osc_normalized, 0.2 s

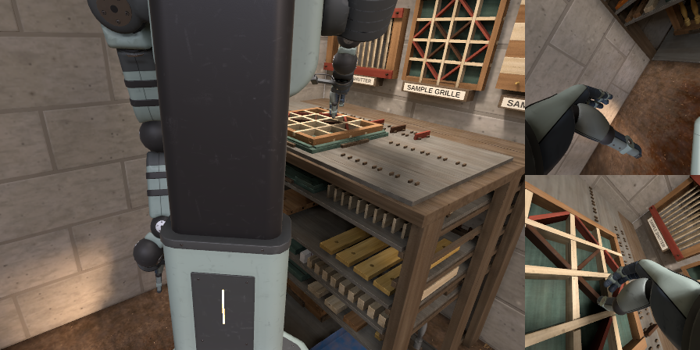R 527 -248 906, 4 -1 -100, 99 -11 4, 16, tips 12 25 105, 20 53 105, 6 54 105, -8 34 55. L 155 258 490, 7 3 -100, -90 -42 -8, 81, tips 13 10 103, 18 -89 104, 3 -89 105, -11 -90 102. Base. Camera -578 -86 1150, 91 6 -40, 7 -100 3

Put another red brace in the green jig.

[-0.023, -0.228, 0.083, -0.002, 0.000, 0.157, 0.59, 0.000, 0.000, 0.000, 0.000, 0.000, 0.000, 0.000, 0.000, 0.000, 0.000, 0.000, 0.000, 0.000, 0.000, 0.000, 0.000, 0.000, 0.000, -1.00, 0.000, 0.000, 0.000, 0.000, 0.000, 0.000, 0.000, 0.000, 0.000, 0.000, 0.000, 0.000, 0.000, 0.000, 0.000]
